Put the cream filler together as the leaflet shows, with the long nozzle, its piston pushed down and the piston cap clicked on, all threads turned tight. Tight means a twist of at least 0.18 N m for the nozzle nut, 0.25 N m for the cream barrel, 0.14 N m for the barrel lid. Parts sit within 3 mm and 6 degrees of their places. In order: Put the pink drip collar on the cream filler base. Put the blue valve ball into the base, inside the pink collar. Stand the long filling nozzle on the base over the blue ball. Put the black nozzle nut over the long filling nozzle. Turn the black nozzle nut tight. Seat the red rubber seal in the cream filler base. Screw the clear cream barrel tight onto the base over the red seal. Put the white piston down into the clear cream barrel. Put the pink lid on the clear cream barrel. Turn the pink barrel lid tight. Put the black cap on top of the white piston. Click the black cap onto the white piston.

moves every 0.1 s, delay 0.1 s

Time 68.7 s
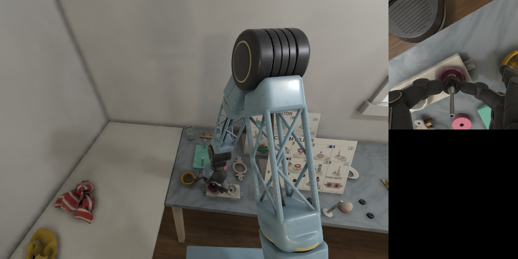C543 R527715373497600501434497575028t500471657i530597676m500522660r470601674e536535339

R499500500500552499500
R499500500500552499500
R499501499500552500500
R499501499500552500500
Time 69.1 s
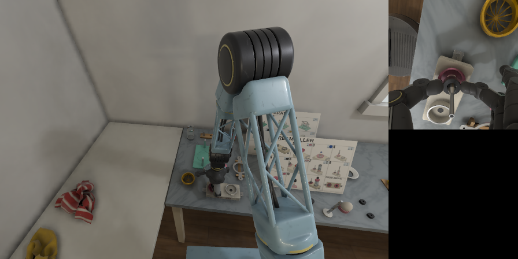C543 R527715373499600503505497600028t500471657i530597676m500522660r470601674e527535337

R500501499500552499500e469504493
R499501499500550499500
R499501499500542500500
R500501499499532500500
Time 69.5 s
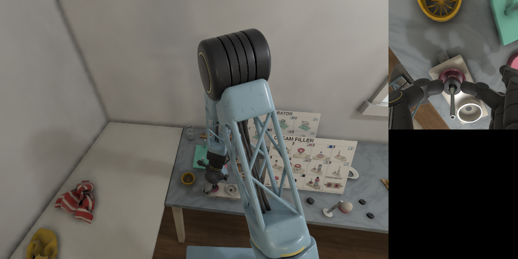C543 R528715373501600503572497569027t500473657i530597676m500523660r470601674e516537334

R500500498499517500500i500499500
hold
R500501497500500500500i500499500
R499501497i500498500
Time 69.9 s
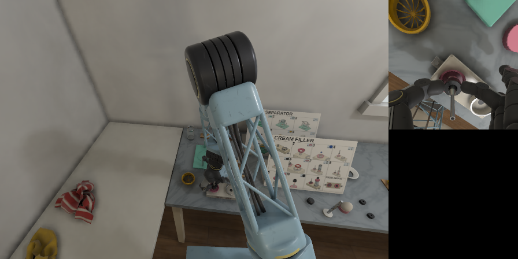C543 R528715373501600502586498552027t500473657i530596676m500523660r470601674e513537334

hold
Rt500501500i500499500m500495498r500505497
Ri500501500m500498499r500502499
Rt500499500i500502500m500501500r500501500
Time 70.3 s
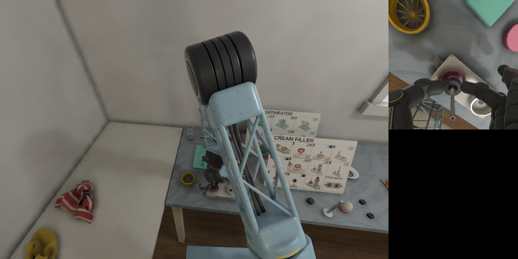C543 R527715373501600502586498551027t500473657i530594676m500524660r470602674e513537334

Rr500499500
Rt500498500
Rt500498500m500500499r500498501
Rt500496500i500505497m500503499r500502499
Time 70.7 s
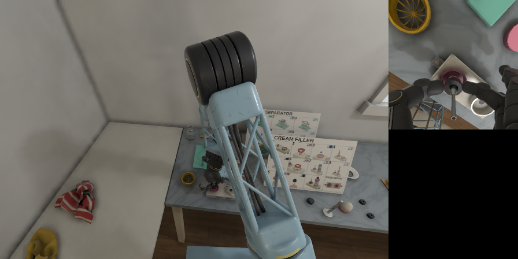C543 R527715373501600502586498551031t500472657i530596676m500526661r470601674e513537334

Rt500494501i500513493m500507500r500509495
R501500499t500496501i500517490m500507500r500515490
Ri500518489m500504500r500512492
Ri500515489m500501500r500513489
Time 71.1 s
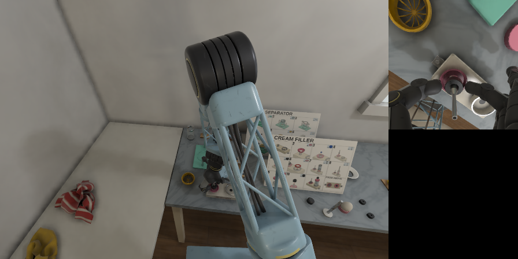C543 R528715373501600502585498552042t500467657i530613667m500533660r470611668e513537334

Ri500511491m500499500
R500500500500498500500i500507494r500509493
R500500500500488499500m500499500r500508493
R500501500501475499500i500502498m500499500
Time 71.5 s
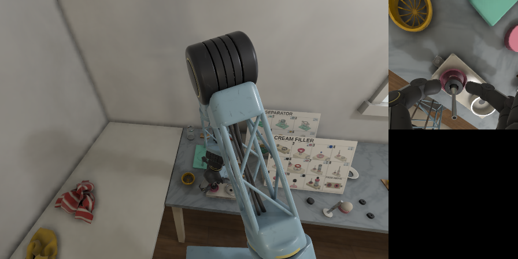C543 R528715373501600502584498555042t500467658i530623658m500532660r470618663e514537334

R500501500501461499500
R501501500501451499500r500505496
R499500500501447500500
R499500500501446500500r500505496
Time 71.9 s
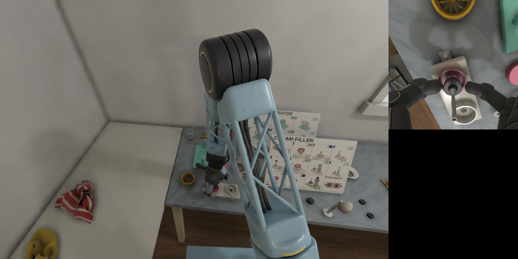C543 R527716373502600505537495593041t500467658i530624657m500531660r470622660e520536336

R500500499500446500500r500502498
R500500499500446500500
R500500500500447501500r500501499
R501500500500447501500r500503497
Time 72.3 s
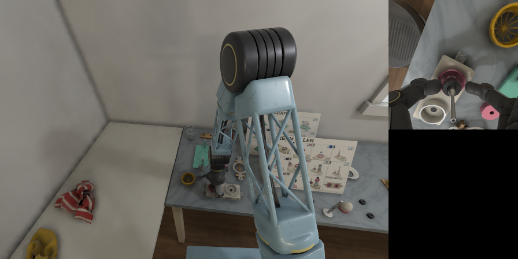C543 R527716373498600505450495587041t500467658i530624657m500531660r470622659e534535339

R501500500499447501500r500503497
R501500499499447501500
R501500500500447501500r500503497e523503505
R501500500500447501500
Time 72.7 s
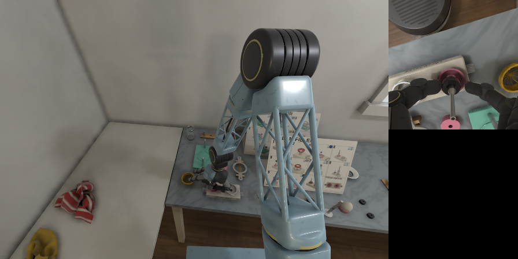C543 R527716372495600501403495525041t500467658i530624657m500531660r470622659e545536341

R500500500500446500500
R501500500500446500500
R501500499500447500500
R500500499500447501500
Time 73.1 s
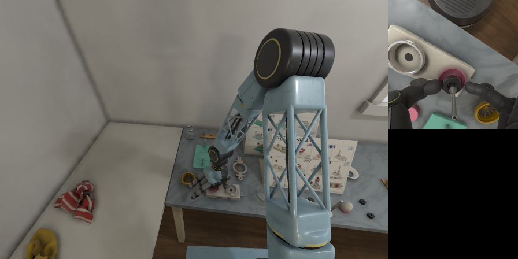C543 R527716372496600498415495448041t500467658i530624657m500531660r470622659e554538343

R500500500499447501500
R501500500499447500500
R500500501500446500500
R499500500500448500500
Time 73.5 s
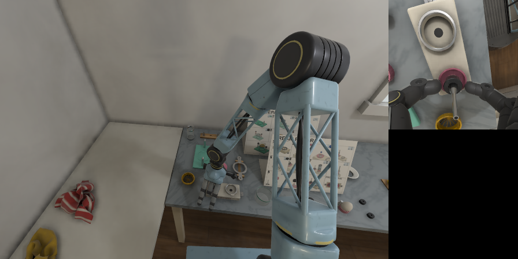C543 R527716372499600495468495406041t500467658i530624657m500531660r470622659e563540346

R501500500500457500500
R501500500500468501500
R501500500500482501500
R500500500500494500500
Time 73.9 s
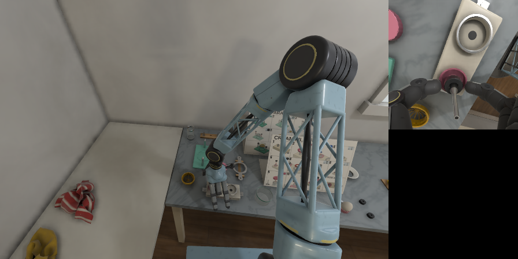C543 R527716372501600495527495404041t500467658i530624657m500531660r470622659e571544348

hold
hold
hold
hold
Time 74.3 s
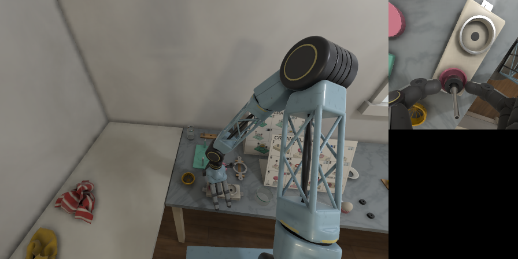C543 R527716372501600495527495404041t500467658i530624657m500531660r470622659e571543348

hold
R501500499
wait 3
Rt500504500m500496500r500502498
Rt500505500m500495500
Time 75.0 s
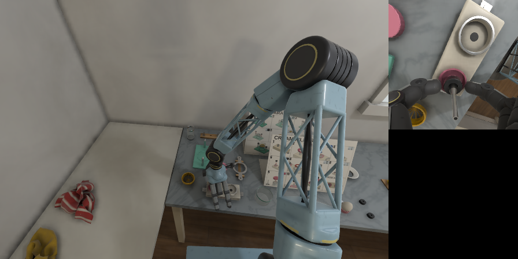C543 R527716372501600495527495404041t500467658i530624657m500531660r470622659e571543348

Rt500505500m500495500
Rt500504500m500495500r500503497
Rm500495500
Rt500498500m500499500
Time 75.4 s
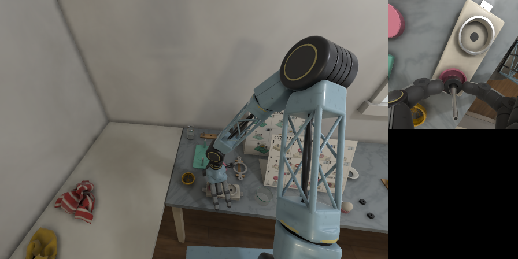C543 R527716372501600495527495404030t500472658i530624657m500525661r470621661e571543348

Rt500500499i500498502m500496498r500502498
Rt500503498i500494505m500491496r500499501
Rt500506497i500493506m500489494r500495504
Ri500492506r500493506
R500499501500507500500t500507498i500492506m500488496r500492506
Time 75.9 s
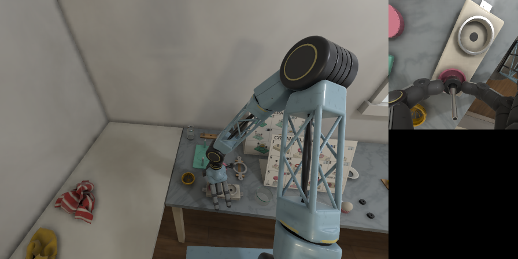C543 R528716372501600495527495404028t500472657i530618663m500523659r470616664e571543348

R499499501500518500500i500492506r500493505
R499500500500532500500i500492505
R499500500500545500500i500492505m500488495r500499501
R499500500500552500500i500492505
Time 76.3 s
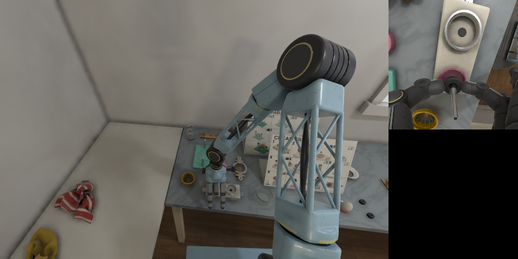C543 R527716372499600495484495401027t500473657i530608669m500523660r470607671e566541346

R499500500500554500500i500492505r500501499
R499500500500554500500i500492505
R499500500500554499500i500493504
R499500500500554499500r500497502
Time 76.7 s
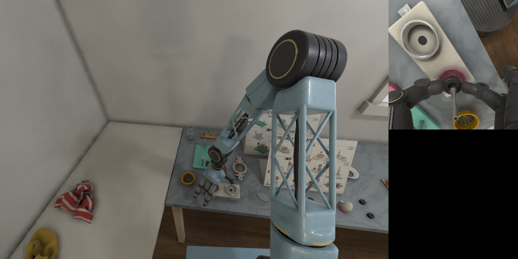C543 R527716372495600497418495443027t500473657i530599675m500523660r470607670e557538344

R499500500500554499500
R499500500500553500500
R499500500500553500500
R499500500500554499500
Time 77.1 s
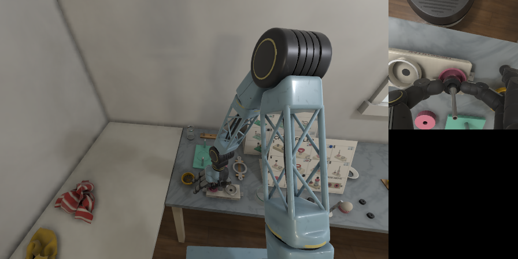C543 R527716372494600501402494519027t500472658i530597676m500522660r470605672e548536342

R499501500500554499500
R499501500500553499500
R500500500500553500500
R499500500500554500500
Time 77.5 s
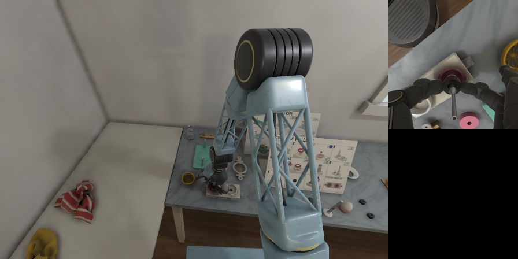C543 R527716373497600504445494583027t500472658i530597676m500522660r470604672e537535339

R499501500500554499500
R499501499500554499500
R499500499500554499500
R499500499500553499500e462504491
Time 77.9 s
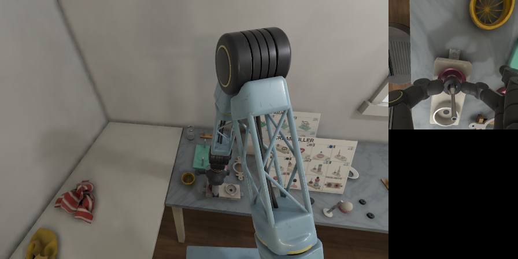C543 R528716373500600506512494599027t500472658i530597676m500522660r470604673e529535337

R499501499499553499500
R498501499499548499500
R498501499500539500500
R498500499500525500500
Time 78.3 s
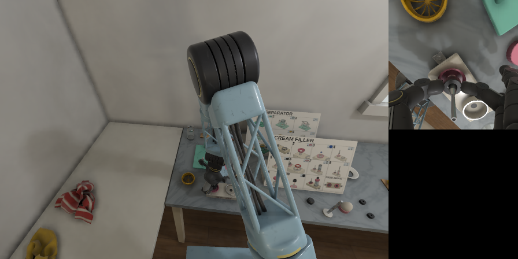C543 R528716373504600503580495560027t500473657i530597676m500523660r470604673e512538334

R499501499500511499500e485504496
hold
hold
hold
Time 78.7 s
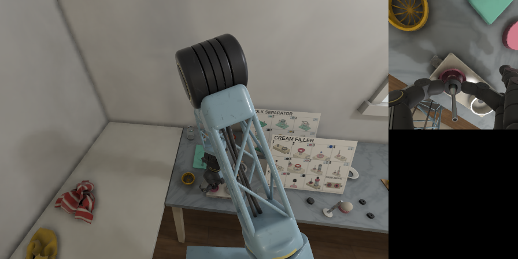C543 R528716373505600503585494552027t500473657i530597676m500523660r470604673e509538333

Rt500503499m500494498
Rt500501500m500499500
Rt500499500m500501500
hold
R500500500t500498500
Rt500498500m500500499
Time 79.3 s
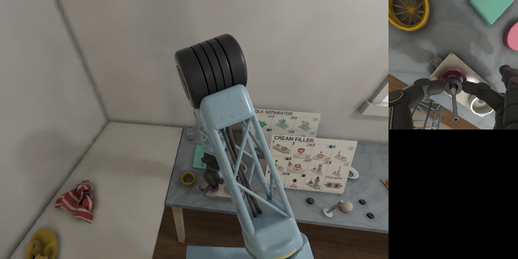C543 R528716372505600503585494552031t500472658i530597676m500526661r470604673e509539332

Rt500494500i500502499m500504499r500501499
Rt500494500i500514492m500506499r500510493
Rt500496500i500520487m500506500r500515489
Ri500520487m500503500r500516488
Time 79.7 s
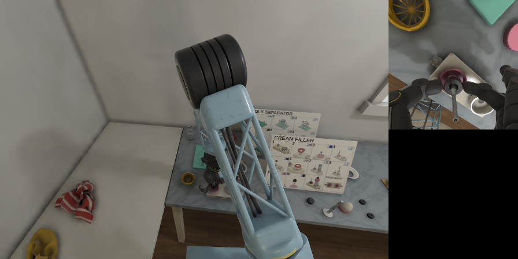C543 R528716372505600503585494552039t500467657i530604672m500530660r470609669e509539332

Ri500514489m500500501r500511491
Ri500509493m500499500r500507494
R500500500500494500500i500504496
R500500500500482501500i500505496
